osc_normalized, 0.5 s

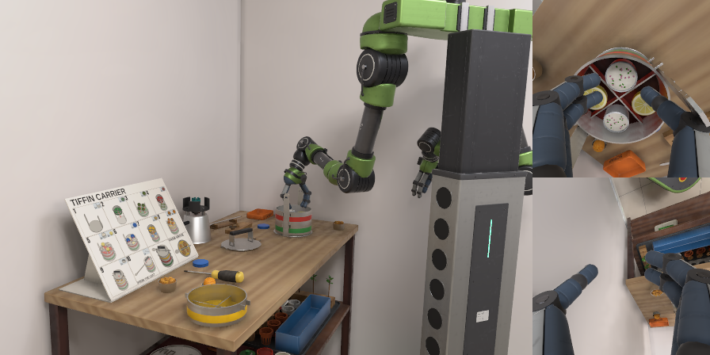R 324 -159 1011, 25 7 -97, -48 87 -6, 56, tips 0 -37 145, 12 36 146, -12 36 147. L 512 301 945, -8 -7 -99, -1 100 -7, 46, tips 0 32 145, 12 -32 147, -12 -29 146. Base. Camera -1168 1070 1342, 92 -35 -15, -35 -94 2

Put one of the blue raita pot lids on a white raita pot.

[0.000, 0.000, 0.000, 0.000, 0.000, 0.000, 0.12, 0.000, 0.000, 0.000, 0.000, 0.000, 0.000, 0.000, 0.000, 0.000, 0.041, 0.449, 0.424, -0.033, -0.026, -0.050, -0.08, 0.000, 0.067, 0.000, 0.000, -0.064, 0.000, 0.000, -0.072, 0.000, 0.000, 0.000, 0.000]
